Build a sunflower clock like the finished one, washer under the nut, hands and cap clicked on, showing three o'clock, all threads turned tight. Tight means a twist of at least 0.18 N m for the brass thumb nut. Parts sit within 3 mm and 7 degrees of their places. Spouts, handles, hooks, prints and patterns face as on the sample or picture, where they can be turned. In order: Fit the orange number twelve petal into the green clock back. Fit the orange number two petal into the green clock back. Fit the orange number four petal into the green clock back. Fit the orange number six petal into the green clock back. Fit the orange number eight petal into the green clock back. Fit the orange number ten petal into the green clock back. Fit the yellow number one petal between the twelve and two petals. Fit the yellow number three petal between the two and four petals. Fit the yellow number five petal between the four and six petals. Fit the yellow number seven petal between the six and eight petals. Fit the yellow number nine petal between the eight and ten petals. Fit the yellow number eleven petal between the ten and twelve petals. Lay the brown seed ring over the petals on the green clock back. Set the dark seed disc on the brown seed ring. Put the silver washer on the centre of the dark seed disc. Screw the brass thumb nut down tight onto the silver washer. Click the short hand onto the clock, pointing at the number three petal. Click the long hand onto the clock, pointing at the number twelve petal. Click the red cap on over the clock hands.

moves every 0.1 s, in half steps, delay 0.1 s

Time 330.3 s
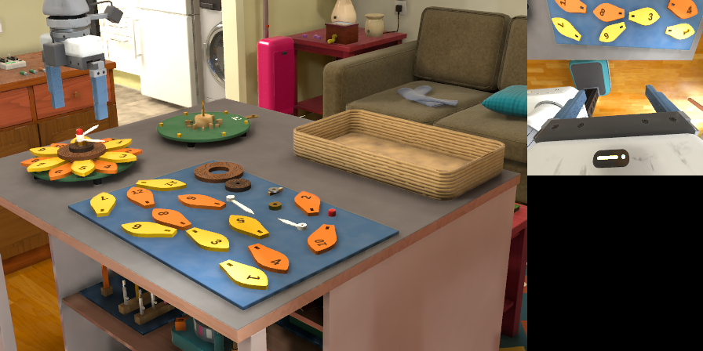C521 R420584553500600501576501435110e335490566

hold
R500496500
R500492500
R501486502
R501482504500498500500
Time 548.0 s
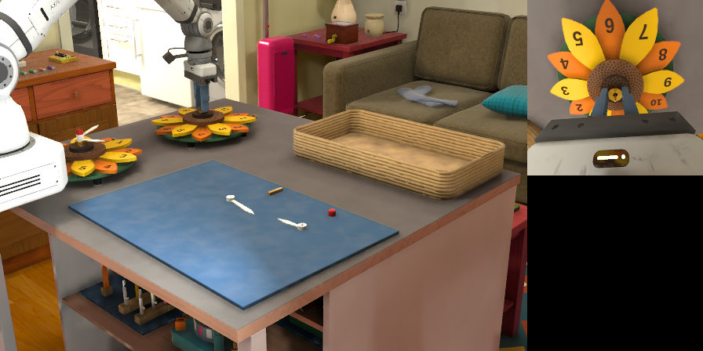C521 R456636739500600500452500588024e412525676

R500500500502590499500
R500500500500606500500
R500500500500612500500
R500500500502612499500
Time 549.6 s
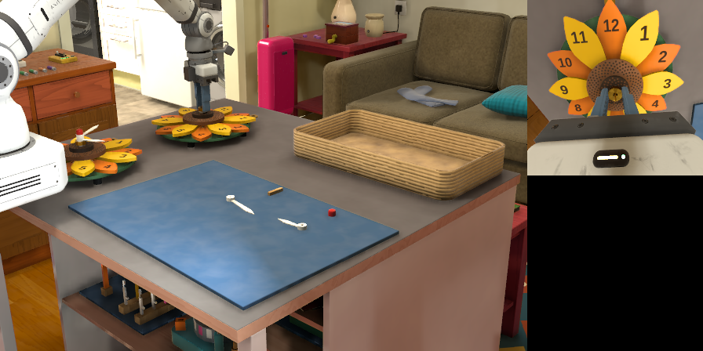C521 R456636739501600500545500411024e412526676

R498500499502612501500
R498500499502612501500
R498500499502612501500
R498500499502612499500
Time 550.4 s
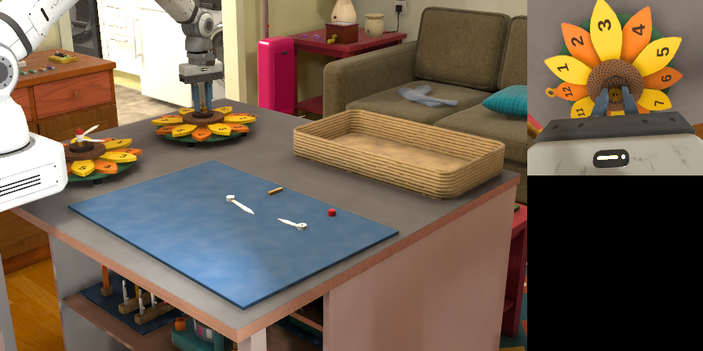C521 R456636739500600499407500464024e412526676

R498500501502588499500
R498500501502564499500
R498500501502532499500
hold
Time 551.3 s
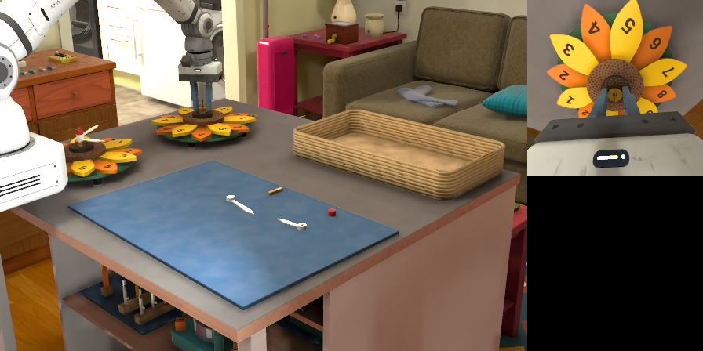C521 R456637739500600500402500522031e412526676

R502498499500498500500
R502498499500478500500
R500500500500450500500
R500500500500422500500
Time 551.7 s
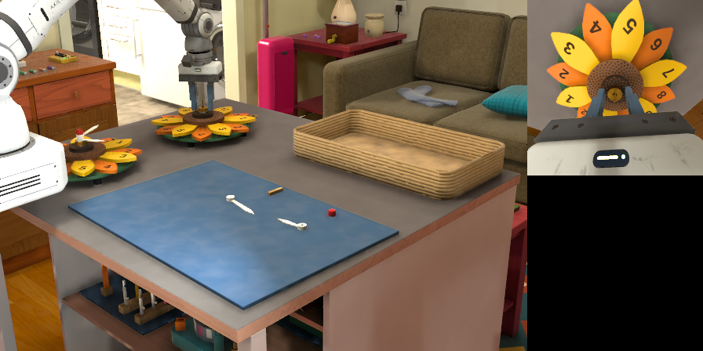C521 R456636739500600500401500516036e412526676

R502500499500400500500
R502498499500390500500
R502498501500388500500
R501500502500388500500
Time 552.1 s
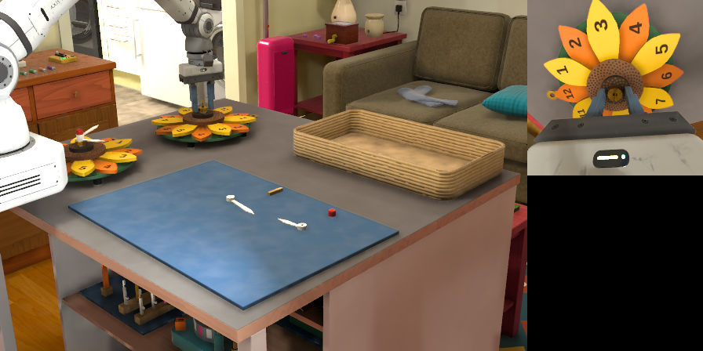C521 R456637739500600500414500450036e412526676

R500500500498388501500
R500500500498388499500
R501498502499388498500
R498500501500388500500
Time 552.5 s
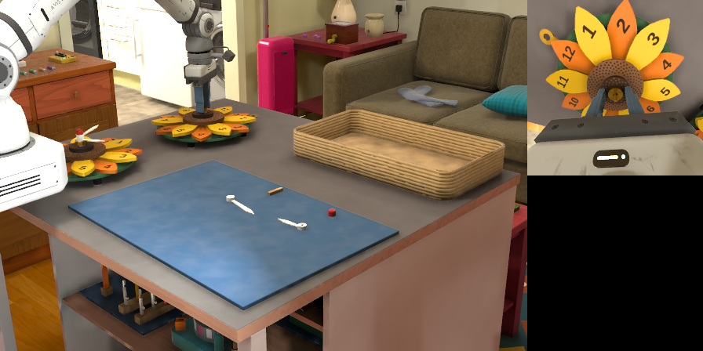C521 R456636739500600500479500402036e412526676

R498500501498388501500
R500500500498388501500
R501498502500388500500
R498498501500388500500
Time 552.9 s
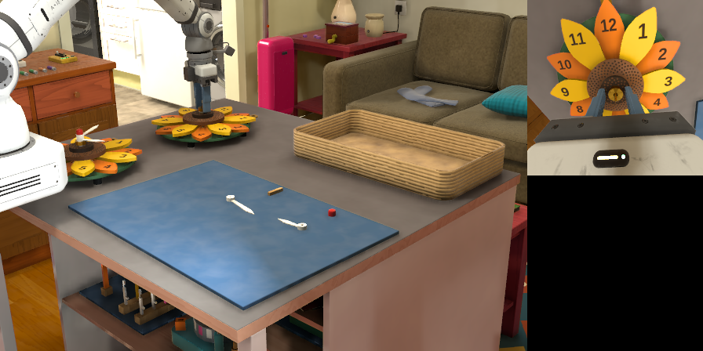C521 R456637739500600500559500419036e412526676

R498500501500388500500
R498500501498388501500
R498500501498388499500
R498500499499388498500
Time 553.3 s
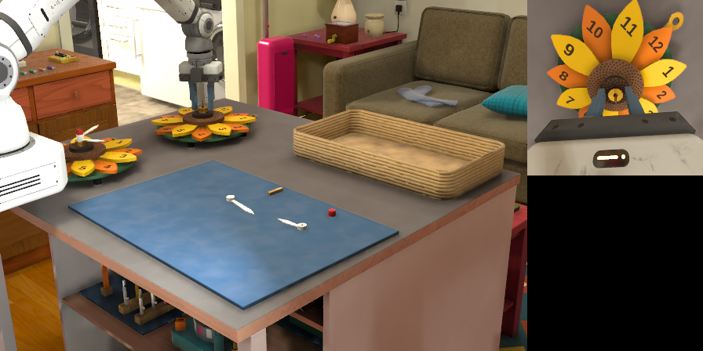C521 R456637739500600500599500489036e412526676

R498498499500388500500
R499498498500388500500
R500500500500388500500
R499500498498388501500
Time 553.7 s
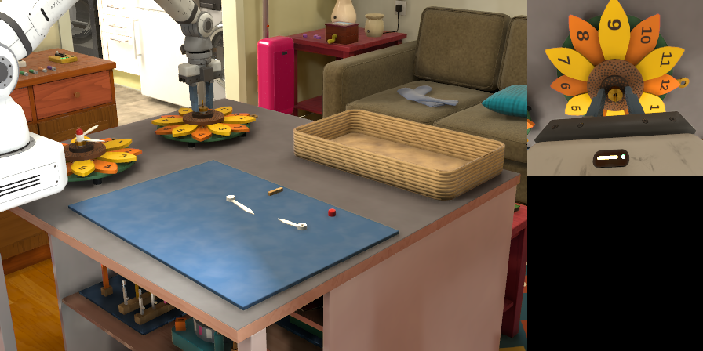C521 R456636739500600500575500566036e412526676

R499500498498388499500
R499500498500388500500
R499498498500390500500
R499498498500404500500
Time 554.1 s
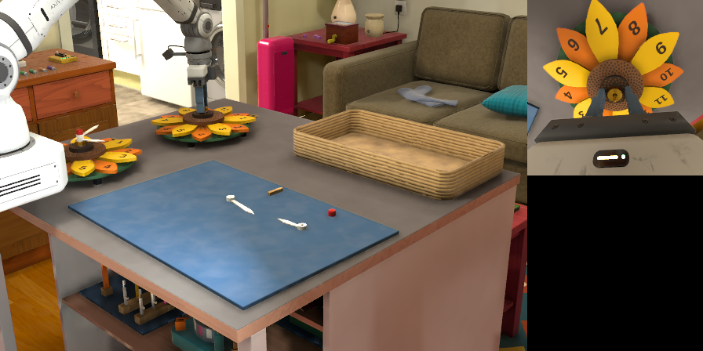C521 R456637739500600500502500600036e412526676

R500500500500422500500
R500500500500452500500
hold
hold
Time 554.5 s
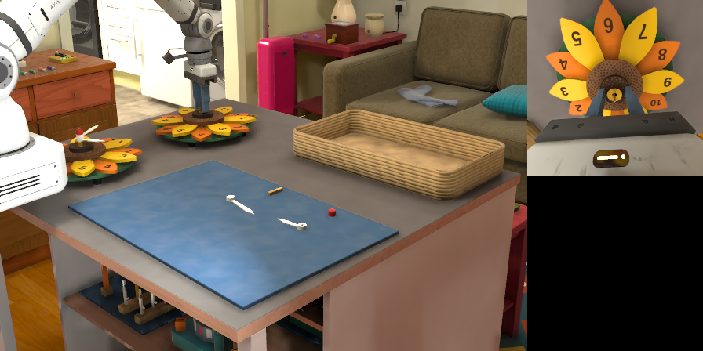C521 R456637739500600500447500585036e412526676

R500500500500500500464
hold
hold
hold
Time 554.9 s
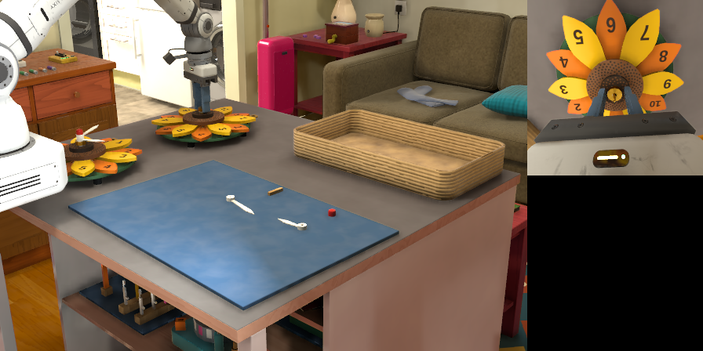C521 R456637739500600500446500584029e412526676

R498498501
hold
R498498501500502500500
R498498501500524500500
R498498501500550500500
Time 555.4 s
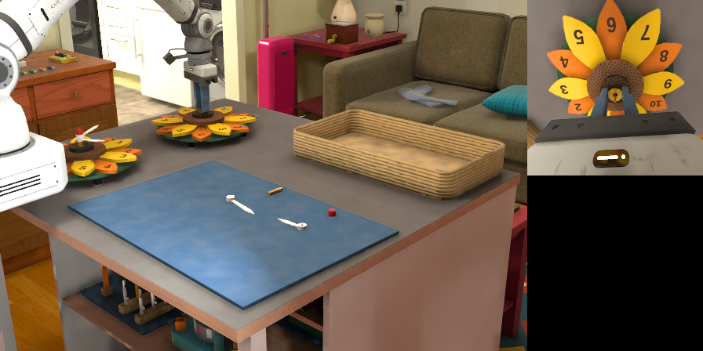C521 R456637739500600500446500584024e412526676

R499498502502578499500
R499498502502600499500
R499498502502610499500
R499498502502612499500
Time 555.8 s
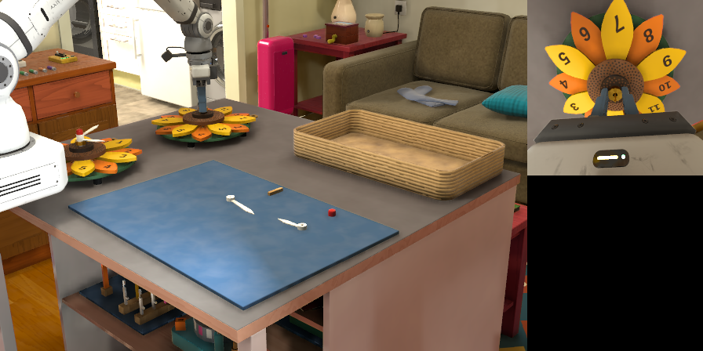C521 R456637739500600500497500600024e412526676

R499498502502614499500
R499498502502614499500
R499498502502612499500
R501498502502612499500
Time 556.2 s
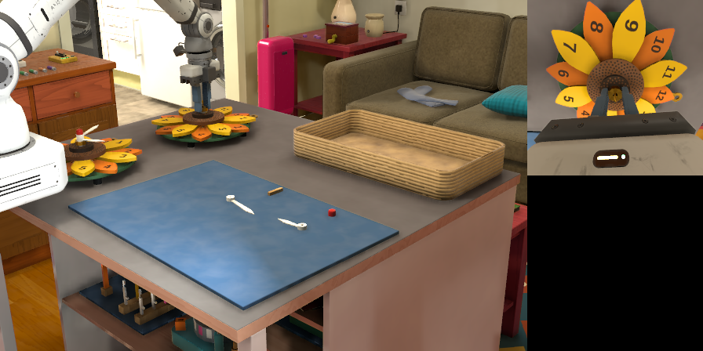C521 R456637739500600499572500569024e412526677

R501498502502612499500
R501498502504612499500
R501498502504612499500
R501498502502614499500
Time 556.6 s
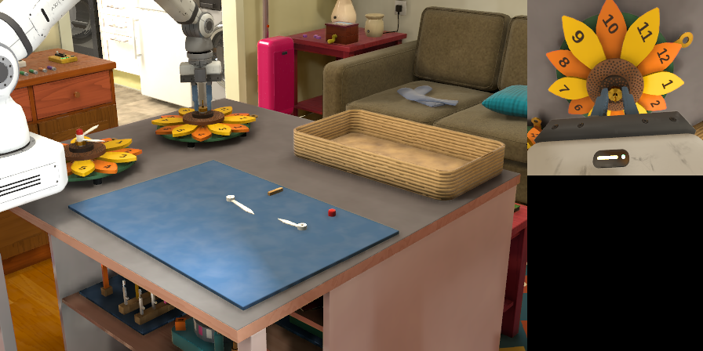C521 R456637739500600500600500494024e412526677

R500498500502614499500
R500498500502612499500
R500498500502612499500
R500498500502612499500
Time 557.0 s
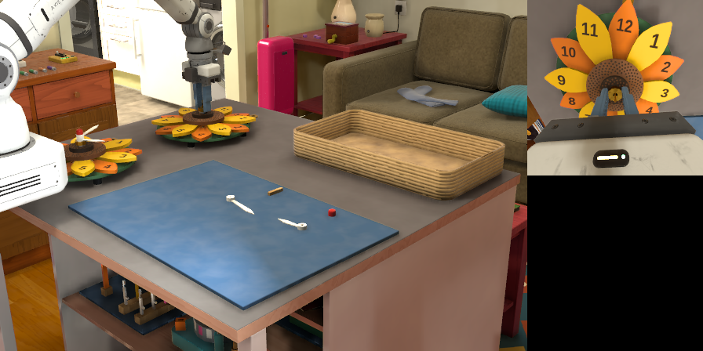C521 R456637739500600500562500422024e412526676

R500498500502612499500
R500498500502612499500
R500498500502612499500
R500498500502612499500
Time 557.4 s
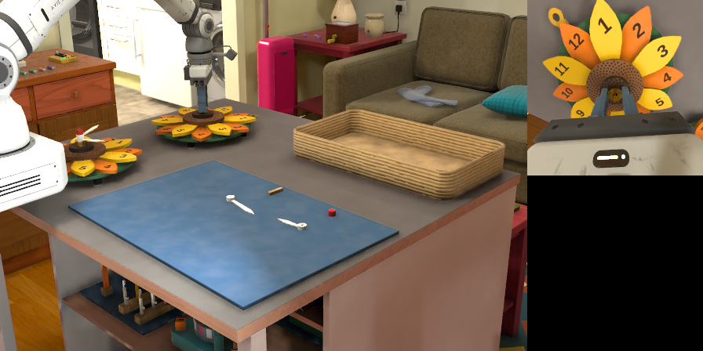C521 R456637739500600499484499401024e412526676

R498498501502612499500
R498498501502612499500
R498498501504612499500
R498498501503612497500
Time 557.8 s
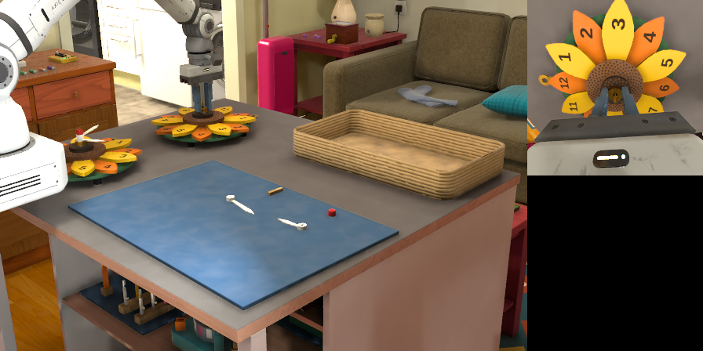C521 R456637739499600499416499446024e412526676

R498498501501598498500
R498498501502578499500
R498498501502546499500
R498498501500518500500
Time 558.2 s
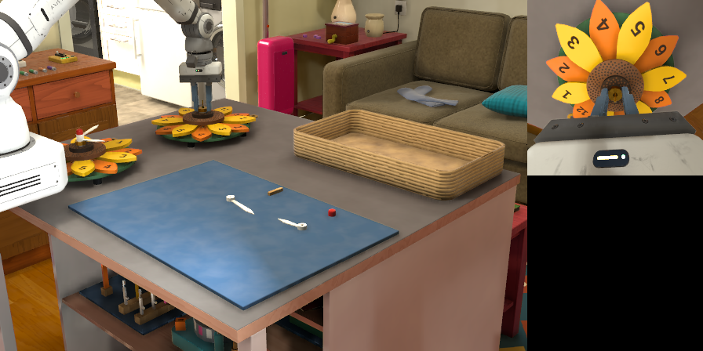C521 R456637739500600500401500514024e412526676

hold
hold
R498498501500500500512
hold
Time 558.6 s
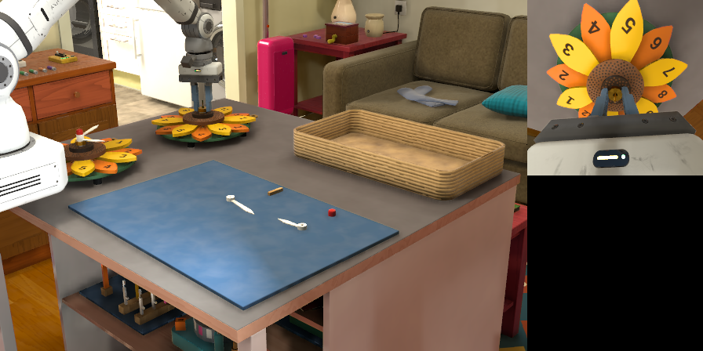C521 R456637739500600500402500522024e412526676

hold
hold
hold
hold
R500500500500488500500
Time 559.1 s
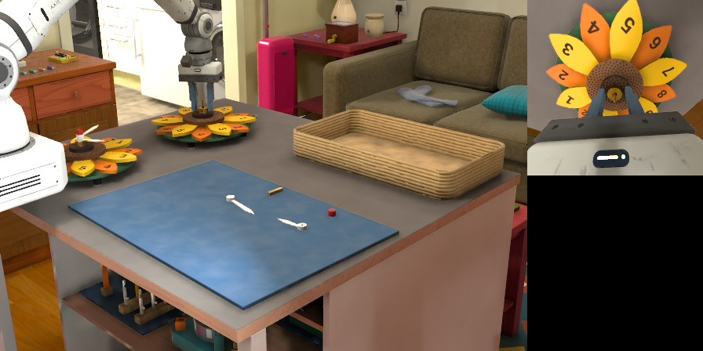C521 R456637739500600500402500522036e412526676

R502500499500464500500
R502500499500436500500
R502500499500410500500
R500500500500394500500
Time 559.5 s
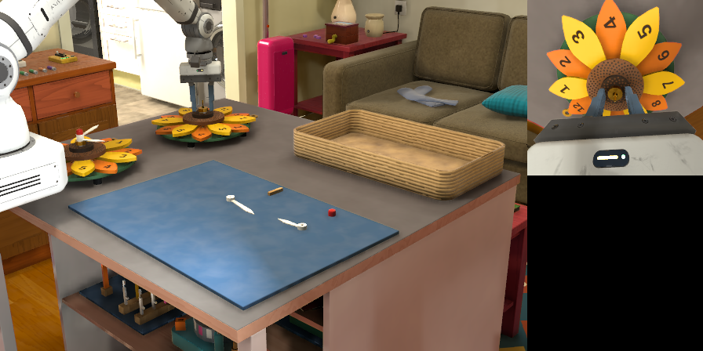C521 R456637739500600500401500488036e412526676

R500500500500388500500
R500498500498388499500
R502498499498388499500
R500500500500388500500
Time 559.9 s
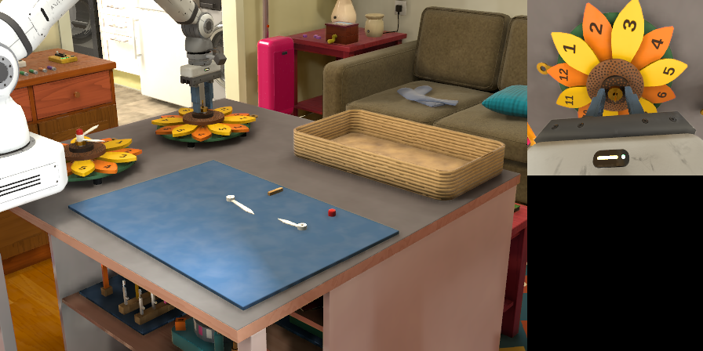C521 R456637739500600500442500419036e412526676

R500500500500388500500
R501498502498388501500
R501498502498388501500
R500500500500388500500
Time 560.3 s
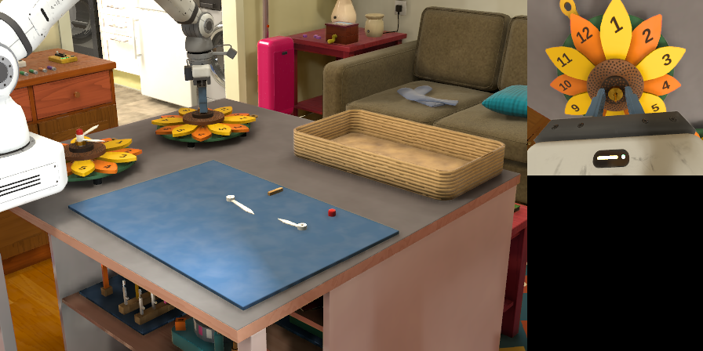C521 R456637739500600500521500402036e412526676

R498500501500388500500
R498500501498388501500
R498500501498388501500
R498500501500388500500
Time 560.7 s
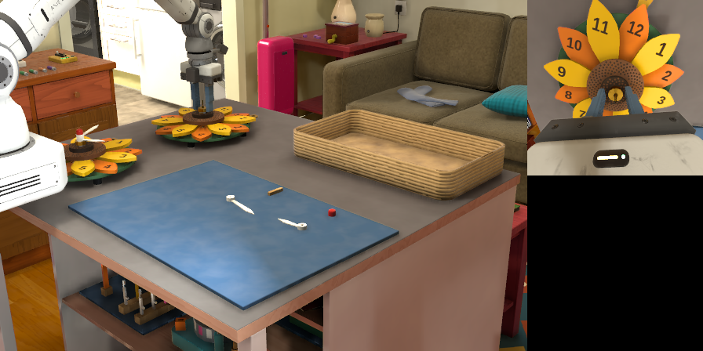C521 R456637739500600500586500450036e412526677

R498498501500388500500
R498498499499388498500
R499500498499388498500
R499500498500388500500
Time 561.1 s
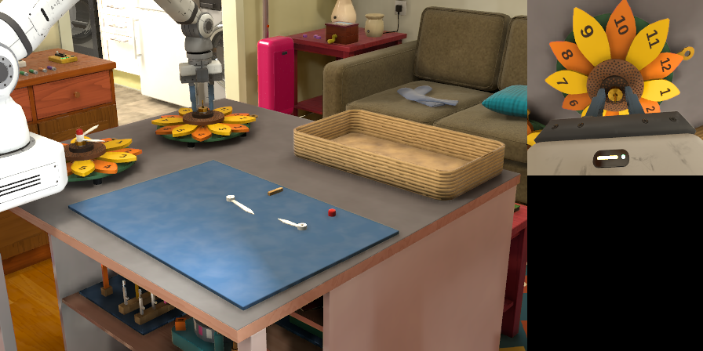C521 R456637739500600500595500530036e412526676

R500500500498390501500
R498500501498390501500
R498498499500388500500
R499498498500388500500
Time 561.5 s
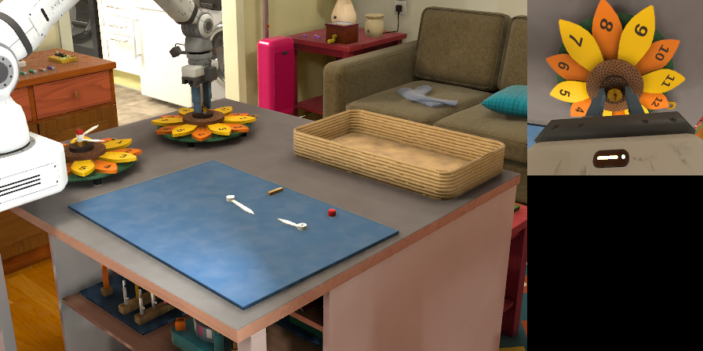C521 R456637739500600500543500591036e412526677

R499498498500388500500
R499500498500394500500
R499500498499412498500
R502500499499436498500
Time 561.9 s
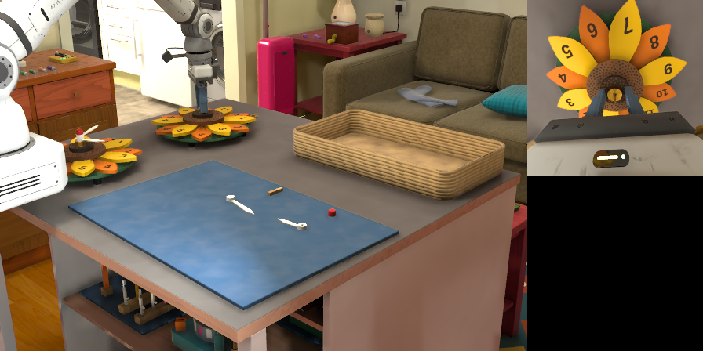C521 R456637739500600500465500594036e412526676

R500500500500468500500
hold
hold
R500498500500500500464
hold
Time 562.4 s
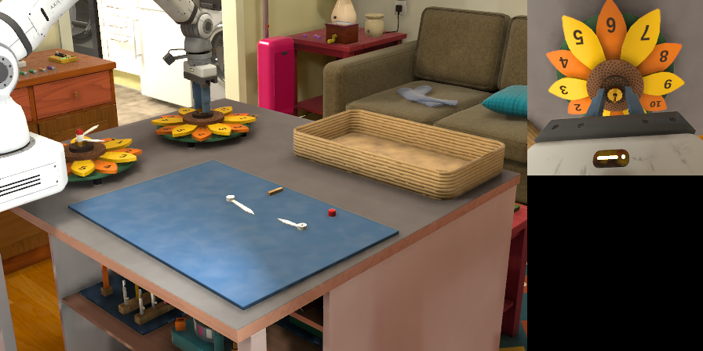C521 R456637739500600500446500584036e412526676

hold
hold
hold
hold
R498500501500510500500
